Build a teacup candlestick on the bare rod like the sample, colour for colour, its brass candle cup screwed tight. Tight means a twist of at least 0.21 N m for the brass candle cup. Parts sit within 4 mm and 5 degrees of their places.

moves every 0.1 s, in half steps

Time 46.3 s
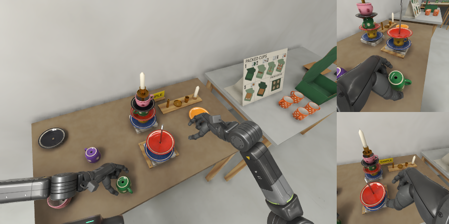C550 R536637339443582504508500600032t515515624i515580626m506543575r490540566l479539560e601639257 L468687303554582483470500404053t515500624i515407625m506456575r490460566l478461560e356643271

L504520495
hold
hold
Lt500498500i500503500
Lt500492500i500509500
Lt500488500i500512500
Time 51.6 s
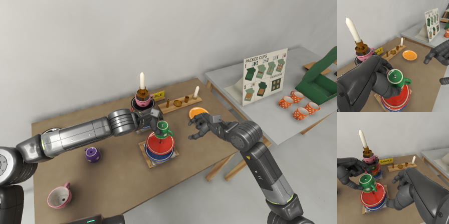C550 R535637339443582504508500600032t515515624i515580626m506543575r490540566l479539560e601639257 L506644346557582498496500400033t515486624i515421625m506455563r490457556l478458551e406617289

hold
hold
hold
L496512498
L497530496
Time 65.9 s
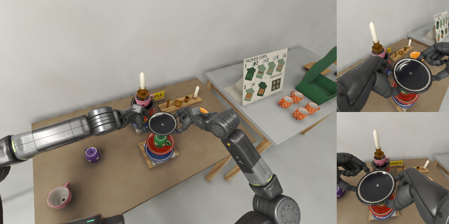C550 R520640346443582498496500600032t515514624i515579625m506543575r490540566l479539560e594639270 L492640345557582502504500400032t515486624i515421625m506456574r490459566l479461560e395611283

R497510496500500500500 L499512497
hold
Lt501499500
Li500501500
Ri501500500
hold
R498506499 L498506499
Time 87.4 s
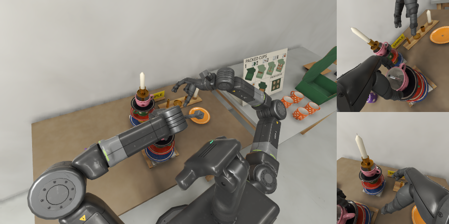C550 R527640388451584477457500590086t515495625i523595626m506596626r490540566l479539560e632635368 L507645345500600500530500405076t515499624i524408626m507407625r490459566l479461559e452601273

R482550551515490478500t500513500i500490499m500490499 L466462484509496482500
R478564565518488471500t500510500i500490500m500488500 L443470475511494472500i500504500m500505500
R475570572520486467500t500510500i500490500m500488500e453502520 L432480470514494467500t499495500i500504500m500505500e429544426
R478572576520486467500t500512500i500488500m500488500e449500518 L430486469515492463500i500504500e430552418
R480572575522488468500t500510500i500489500m500488500 L432488470513492462500t500496500i500501500m500502500e435560418
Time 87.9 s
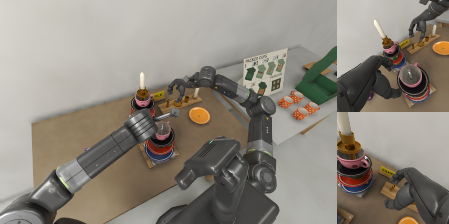C550 R522657406476596486447499585050t515513625i524579626m506579625r490540566l479539560e622636373 L494640340526596511536501407061t515491624i524414626m507415625r490459566l479461559e437609257

R479572572521488470500t500509500i500488500m500488500 L432490470513494464500t500499500i500501500e443566420
R479572572521488470500t500509500i500495500m500495500 L432490470514494465500t500496500i500502500m500503500e451568417
R483562560517490473500t500508500i500495500m500495500 L436492472514492467500t500501500i500502500m500501500e463560423
R486544544514492480500t501508499i500494499m500495499r500501499l500500499 L448490475511494472500t500501500i500501500
R493522525510494489500t500501500i500497500m500498500r500501500l501500500 L466492482507496481500m500499500
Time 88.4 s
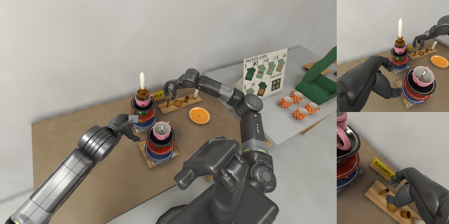C550 R519673421499600499439500580027t515525624i524567625m506567625r490540565l478539559e609638376 L479637334550583523541501409059t515490624i524416626m506417625r490459566l479461559e426624238

R499510511504498495500t501506499i500496499m500497499 L485496491m500499500
Rt500499500i500501500m501501500r500500501
L502498501500500500500
Rt499498500
hold
Ri500501500
R501496498 L503498499
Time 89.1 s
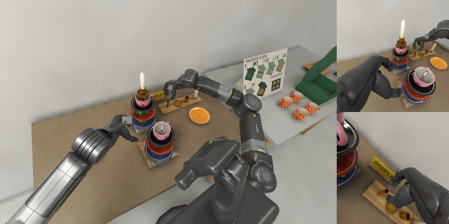C550 R519674422500600500439500579027t515525624i524568625m507568625r490540566l479539560e608638376 L478637334552582524542500409060t515491624i524416626m507416625r490459566l479461559e426626235

R499496497
L503498499
hold
hold
R501506498
R499516497
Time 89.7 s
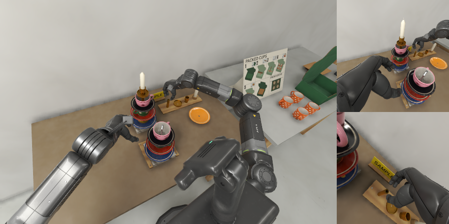C550 R518674422500600500439500579028t515526624i524568625m507568625r490540566l479539560e608638376 L479637334552582524542500409060t515491624i524416626m507416625r490459566l479461559e426626236

R499528497
R501532498
R501530498
R501524498
R501512498
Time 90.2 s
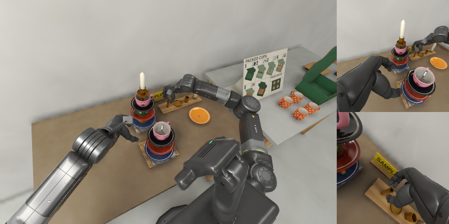C550 R518682422500600500439500579028t515526624i524568625m507568625r490540566l479539560e608642377 L479637334552582524542500409060t515491624i524416626m507416625r490459566l479461559e426626236

hold
hold
Rt500502500i500498500m500498500
Rt500504500i500496500m500496500
Ri500496500
Rt500504500i500496500m500496500
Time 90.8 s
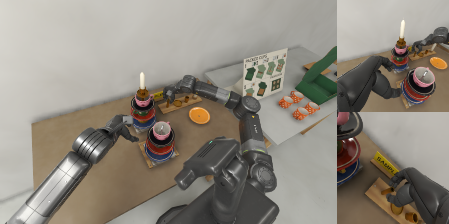C550 R518682422500600500439500579021t515529624i524565625m507565625r490540566l479539560e608642377 L479637334552582524542500409060t515491624i524416626m507416625r490459566l479461559e426626236

Rt500503500i500496500m500496500
Rt500503500i500496500m500496500
Rt500503500i500496500m500496500
Rt500503500i500496500m500496500
Rt500504500i500496500m500496500
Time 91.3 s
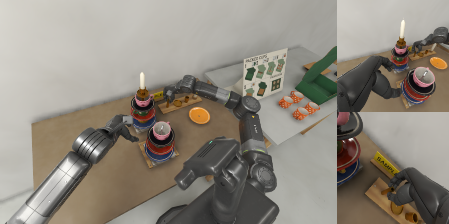C550 R518682422500600500439500579012t515532624i524560625m507559625r490540566l479539560e608642377 L479637334552582524542500409060t515491624i524416626m507416625r490459566l479461559e426626236

Rt500501500i500499500m499500500
Rt501508498i499497499m499498499r500500498l500500498
Rt502514495i499494497m499495497r500500497l500500497
Rt502516494i498492497m500494497
Rt501515495i498491497m500492497r500500497l501500497
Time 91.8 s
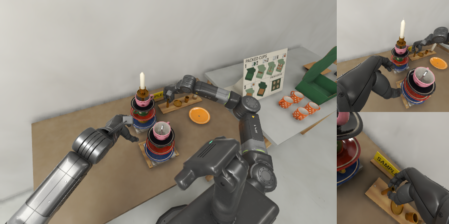C550 R518682422500600500439500579007t516536623i524559625m506557624r490540564l479539557e608642377 L479637334552582524542500409060t515491624i524416626m507416625r490459566l479461559e426626236

Rr500500497
Rl501500498
R501498498i499491497r500500497l500500498
hold
R501490498r500501497l500500498
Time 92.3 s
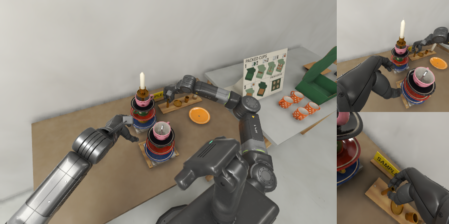C550 R518682422500600500439500579007t516535624i524558625m506557625r490540559l479539554e608642377 L479637334552582524542500409060t515491624i524416626m507416625r490459566l479461559e426626236

R501476498
R499456488
R498440472r500501498l500501499
R494430451500498500500
R491424434500496500500
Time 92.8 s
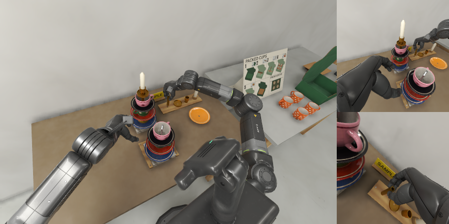C550 R518670416500600500439500579007t516535624i524558625m506557625r490541557l479540552e608638376 L479637334552582524542500409060t515491624i524416626m507416625r490459566l479461559e426626236

R489422424r499501499l500501499
R489420420
R490420418498498499500
R490420418500496500500
R489424415500496500500e483454490
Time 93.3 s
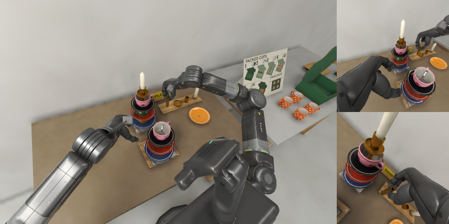C550 R515651396500600500437500577007t516535624i524558625m506557625r490542556l478541551e606628374 L479637334552582524542500409060t515491624i524416626m507416625r490459566l479461559e426626236

R489426415e483450485
R488428413498496499500
R489434411 L501500498
R488432408500496500500
R488438404
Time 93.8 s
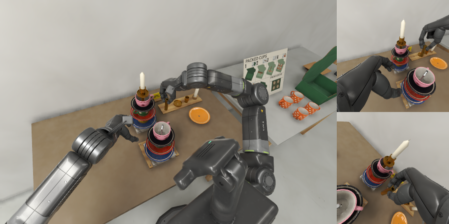C550 R511634374500600500435500576007t516535624i524558625m506557625r490542556l478541551e601616370 L479637334552582524542500409060t515491624i524416626m507416625r490459566l479461559e426626236

R489442402500496500500
R487444401
R488448404498498499500
R488452408498498499500
R492470428
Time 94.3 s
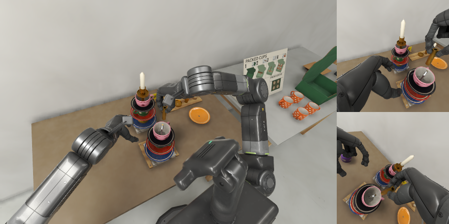C550 R508621350500600500433500574007t516535624i524558625m506557625r490542556l478541551e592604364 L479637334552582524542500409060t515491624i524416626m507416625r490459566l479461559e426626236

R495494454500498500500
R501508478
R503506493
hold
R503498499
hold
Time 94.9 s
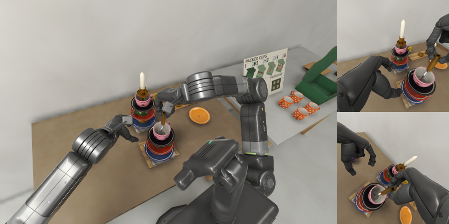C550 R507622346500600500432500574007t516535624i524558625m506557625r490542556l478541551e590603362 L479637334552582524542500409060t515491624i524416626m507416625r490459566l479461559e426626236

hold
hold
R502498501
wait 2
R504498500
hold
R503498499
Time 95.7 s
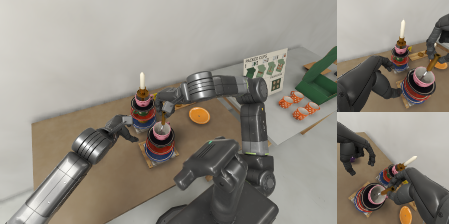C550 R508623346500600500433500574007t516535624i524558625m506557625r490542556l478541551e590603363 L479637334552582524542500409060t515491624i524416626m507416625r490459566l479461559e426626236

hold
R502504496505500503500
R504510495508500506500
R504514495
R505514498
R503516499t499514495m500494497r500501500l500501500
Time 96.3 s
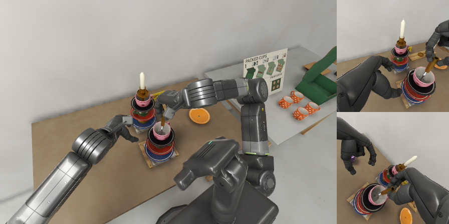C550 R508625345498600503433496574007t516535624i524558625m506557625r490542556l478541551e591604363 L479637334552582524542500409060t515491624i524416626m507416625r490459566l479461559e426626236

R503514499
R503508499
hold
hold
R503510499
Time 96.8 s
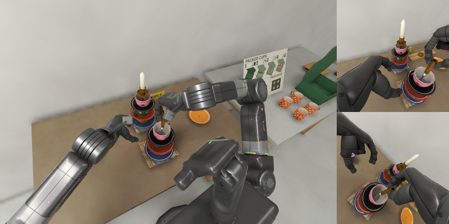C550 R508628345498600503433496574007t515536624i524558625m507557625r490543556l478542551e591605364 L479637334552582524542500409060t515491624i524416626m507416625r490459566l479461559e426626236

R503526499e504508506
R502546501e506516512
R503556499502500501500e505520513
R503560499
R503550499
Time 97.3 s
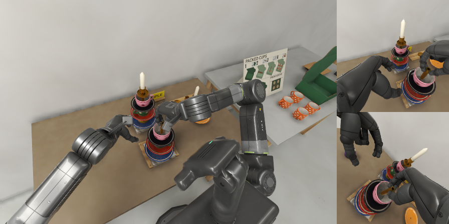C550 R508640346497600504433495574007t515535624i524558625m507557625r490543556l478542551e592609367 L479638334552582524542500409060t515491624i524416626m507416625r490459566l479461559e426626236

R503536499t501514496m499493497
R503522499t501511497i498494498m499495498
R503510499t500504499i499498499m500498499
Rt500499500i500501500m501501500
Rt500499500m501502500
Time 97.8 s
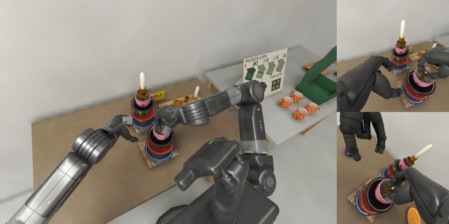C550 R508645346497600504433495574009t515534624i524559625m507558625r490543556l478542551e592611368 L479637334552582524542500409060t515491624i524416626m507416625r490459566l479461559e426626236

Rt500498500i500502500m500502500
Rt500498500i500502500m500503500
Rt500497500i500503500m500503500
hold
Rt500499500i500502500m500503500r500500503l500500502
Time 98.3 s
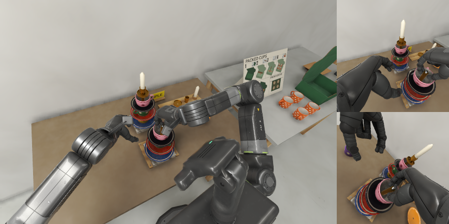C550 R508645346497600504433495574016t515531624i524562625m507562625r490543556l478542551e592611368 L479637334552582524542500409060t515491624i524416626m507416625r490459566l479461559e426626236

Rt500499500i500502500r500499504l501498505
Rr500496505l500498503
Rr500498505l501498505
Rr500500504
Rr500501503l501499504
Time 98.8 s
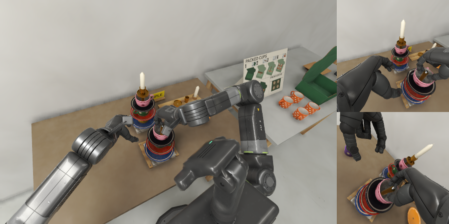C550 R508645346497600504433495574019t515530624i524564625m507564625r490541564l478539558e592611368 L479637334552582524542500409060t515491624i524416626m507416625r490459566l479461559e426626236

Rr500500502
Rr500500502
R502490501
R502474501r500500501
R509466518t500494500i500506500m500506500
R520472547t500488500i500511500m500512500
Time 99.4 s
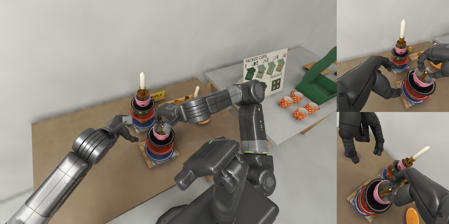C550 R508641347497600504433495574021t515529624i524565625m507565625r490541566l479539559e593610367 L478637334552582524542500409060t515491624i524416626m507416625r490459566l479461559e426626236

R530488578498502499500t500484500i500516500m500516500
R536498601t500482500i500518500m500518500
R538506611498504499500t500486500i499514500m500513500e559538515
R537510613e557538511
R537518608500502500500e551538509
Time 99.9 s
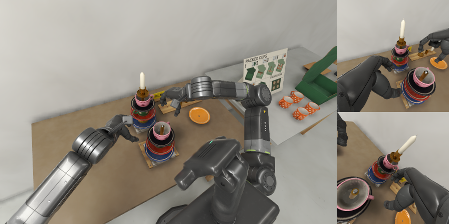C550 R516641371498600502434497575065t514507624i523587625m507587625r490541566l479539559e606618371 L479637334552582524542500409060t515491624i524416626m507416625r490459566l479461559e426626236

R536528607500502500500
R536536606500504500500
R534546602
R532554597500504500500
R530562591
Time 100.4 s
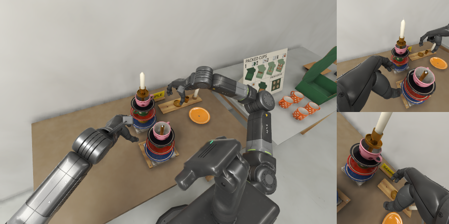C550 R524651397499600502436498577067t514506624i523588625m507587625r490541566l479539560e616629373 L479637334552582524542500409060t515491624i524416626m507416625r490459566l479461559e426626236

R530570587500502500500
R531574585500502500500
R528574582498504499500
R528574582
R525578578500504500500
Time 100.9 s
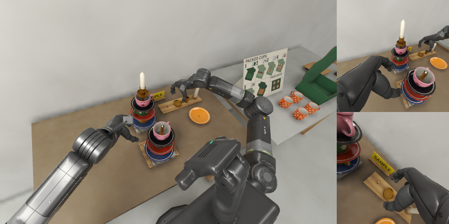C550 R532670419500600500437500578067t514506624i523588625m507587625r490541566l479539560e620639374 L479637334552582524542500409060t515491624i524416626m507416625r490459566l479461559e426626236

R524580571e497530505
R518572551e498524504
R510558525500502500500e499518502
R502534505
hold
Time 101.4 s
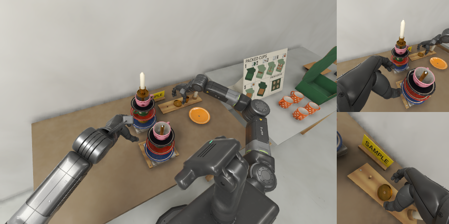C550 R535687430500600499439500579067t514506624i523588625m507587625r490541566l479539560e620645374 L479637334552582524542500409060t515491624i524416626m507416625r490459566l479461559e426626236

hold
hold
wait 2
R500496496
R498496495
hold
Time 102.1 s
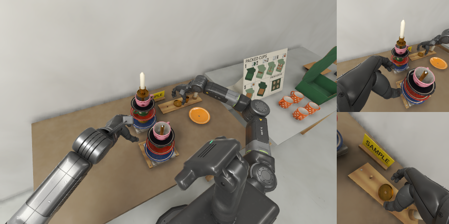C550 R535687430500600500439500579067t514506624i523588625m507587625r490540566l479539560e620645374 L479637334552582524542500409060t515491624i524416626m507416625r490459566l479461559e426626236

hold
hold
R503512499
R503526499
R503536499
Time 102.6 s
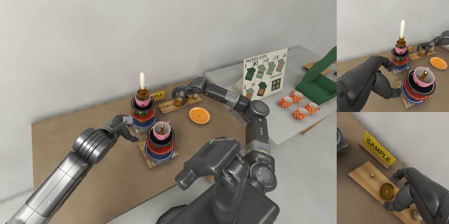C550 R535690430500600500439500579067t514506624i523588625m507587625r490540566l479539559e621646374 L479637334552582524542500409060t515491624i524416626m507416625r490459566l479461559e426626236

R501534498
R501520498
hold
hold
Rt501504500i500497500m500497500
Rt501509500i500492500m500491500
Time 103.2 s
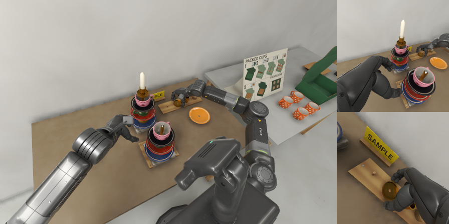C550 R535694430500600500439500579064t515508624i523587625m507587625r490540566l479539560e621647374 L479637334552582524542500409060t515491624i524416626m507416625r490459566l479461559e426626236

Rt500513500i500488500m500488500
Rt500501500i500497500m500496501
R501500498t500505500i500499500r500500499
Rt501510499i500498500m499498499r500500497l500500498
Rt501515498i500495499m499496499l501500497
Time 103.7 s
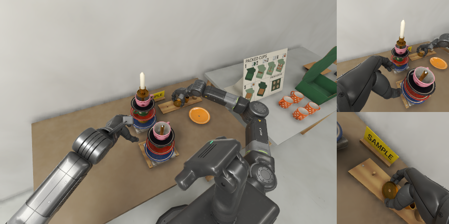C550 R535694430500600500439500579050t515515624i523580625m506580625r490541564l478539558e621647374 L479637334552582524542500409060t515491624i524416626m507416625r490459566l479461559e426626236

Rr500500497
Rt500514498i500492499m500492499r500500497l501501497
Ri499491499
Rr500500497l500500498
Rr500500497l500500498
R501490498
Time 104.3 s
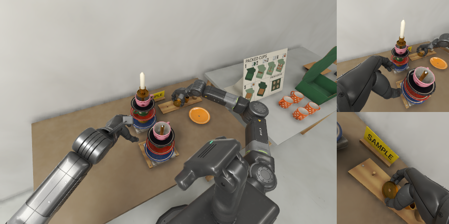C550 R535694430500600500439500579049t515516624i524580625m506579625r490540560l479539554e621647374 L479637334552582524542500409060t515491624i524416626m507416625r490459566l479461559e426626236

R501474498t500514498r500501497l500501498
R501448498
R499424497
R496406485500498500500t501514498r500501499l500501499
R489396466
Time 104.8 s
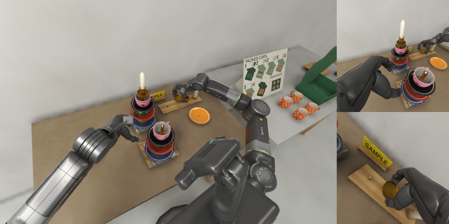C550 R535681429500600500439500579049t515516624i524580625m506579625r490541557l478541552e620643374 L479637334552582524542500409060t515491624i524416626m507416625r490459566l479461559e426626236

R482398445501496498500
R478404430r499501499l500501499
R476412420500496500500e488458497
R473416417e486458496
R472420414e479460497
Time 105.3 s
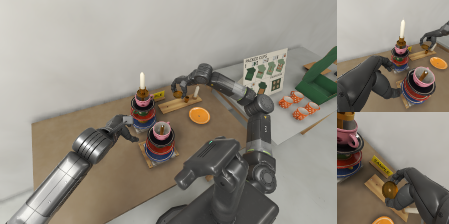C550 R529658413500600500437500577049t515516624i524580625m506579625r490543556l478542551e618633373 L479637334552582524542500409060t515491624i524416626m507416625r490459566l479461559e426626236

R472422414500498500500e475458497
R472424409500496500500
R473428408
R471436402498496499500
R468446399
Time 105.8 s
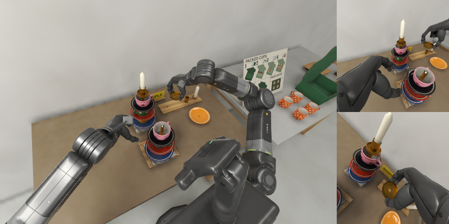C550 R522640390500600500435500576048t515516624i524580625m506579625r490543556l478542551e612623372 L479637334552582524542500409060t515491624i524416626m507416625r490459566l479461559e426626236

R465456395
R465466391500498500500
R466474389500496500500e454456485
R466480389e453456482
R467486392
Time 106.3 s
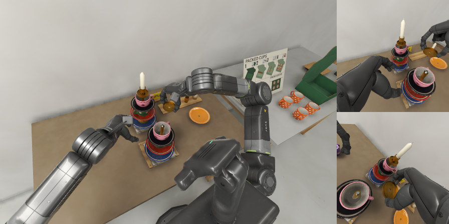C550 R513633364500600500433500575048t515516624i524580625m506579625r490543556l478542551e601612368 L479637334552582524542500409060t515491624i524416626m507416625r490459566l479461559e426626236

R466490393498498499500
R473498412498496499500
R484512444
R496518476
R501512494
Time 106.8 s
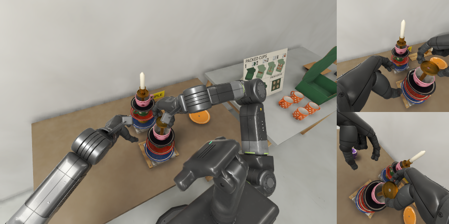C550 R507634345500600500432500573048t515516624i524580625m506579625r490543556l478542551e591607365 L478637334552582524542500409060t515491624i524416626m507416625r490459566l479461559e426626236

hold
hold
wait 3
R504498500
hold
R504498500
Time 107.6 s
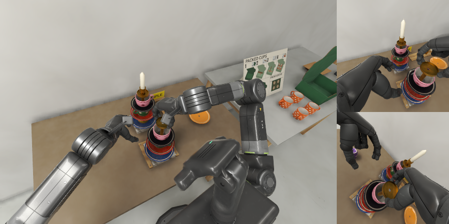C550 R507635345500600499432501573048t515516624i524580625m506579625r490543556l478542551e591607366 L479637334552582524542500409060t515491624i524416626m507416625r490459566l479461559e426626236

hold
hold
Rt502514498m501492498
R503502499
R503510499
R501516498
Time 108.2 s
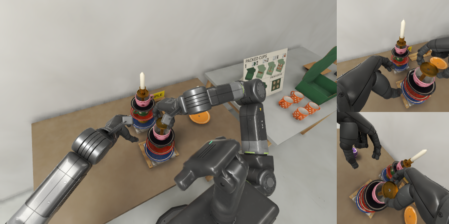C550 R508636345500600499432501573048t516516624i524579625m507579625r490543556l478542551e591608366 L479637334552582524542500409060t515491624i524416626m507416625r490459566l479461559e426626236

R501518498
R503516499
R503516499
R503512499
hold
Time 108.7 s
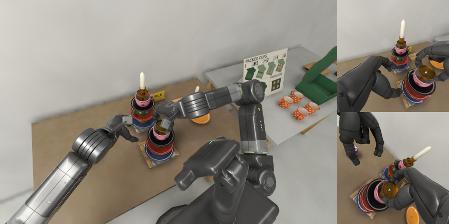C550 R507640345500600500432500573048t516515624i524579625m507579625r490543556l478542551e591609367 L479637334552582524542500409060t515491624i524416626m507416625r490459566l479461559e426626236

hold
R502502501
R502504501t500511499i499494500m500495499
Rt500504500i500498500m500498500
Rt500499500i500501500m500501500
Rt500499500i500502500m500501500
R503502499t500498500i500502500m500502500
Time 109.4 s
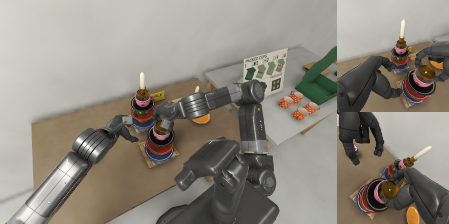C550 R507641346500600499432501573052t516514624i524581625m507580625r490543556l478542551e591610367 L479638334552582524542500409060t515491624i524416626m507416625r490459566l479461559e426626236

Rt500498500i500502500m500503500
Rt500497500i500503500m500503500
Rt500497500i500502500r500499502l500499501
Rr501497503l501498505
Rr500498506l500499503
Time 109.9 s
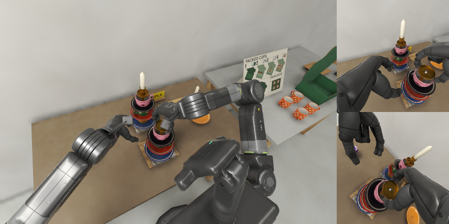C550 R507641346500600499432501573058t515510624i524584625m507583625r490540558l478541553e591610367 L479637334552582524542500409060t515491624i524416626m507416625r490459566l479461559e426626236

Rr500499504l501498505
Rr500500503l500500503
Rr500500502
Rr500500502l500500502
Rr500500502
Rr500500502
Rr500500502l501500501
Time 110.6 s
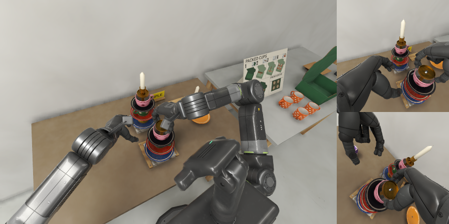C550 R507641346500600499432501573058t515510624i524584625m507583625r490540564l478540558e591610367 L479637334552582524542500409060t515491624i524416626m507416625r490459566l479461559e426626236

Rr500500502e486522511
Re474540518
Rl500499501e469552523
R502498501502500501500e471548519
R503498499e480530510
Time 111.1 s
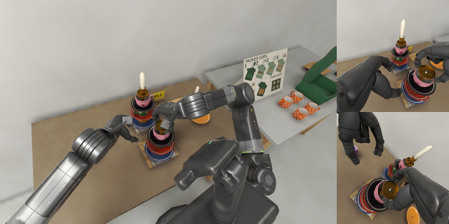C550 R507641346500600500432500573058t515510624i524584625m507583625r490540566l479539560e586618371 L478638334552582524542500409060t515491624i524416626m507416625r490459566l479461559e426626236

Re492510503
hold
hold
hold
hold
